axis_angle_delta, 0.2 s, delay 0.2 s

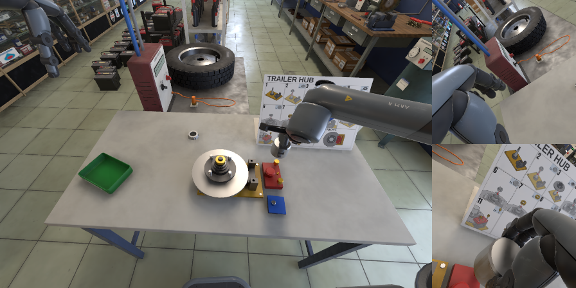R 513 -240 1018, 0 0 -100, 91 -41 0, 48, tips 18 16 124, 27 81 125, 6 80 124, -14 42 56. L 529 297 1316, 0 0 -100, -100 0 0, 96, tips 17 13 122, 29 -106 123, 6 -107 125, -18 -107 121. Head -2 49. Camera 128 -3 1480, 66 -2 -75, -4 -100 0

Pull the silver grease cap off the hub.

right position: 0.8 -7.4 -7.7; gripper: 3.3; thumb: 0.7 5.6 -2.8; index: -0.3 -3.3 -0.9; middle: 0.0 -3.1 -1.2; ring: 0.0 0.0 0.0
left position: 0.0 0.0 0.0; rotation: 0.86 0.03 0.50 0.1
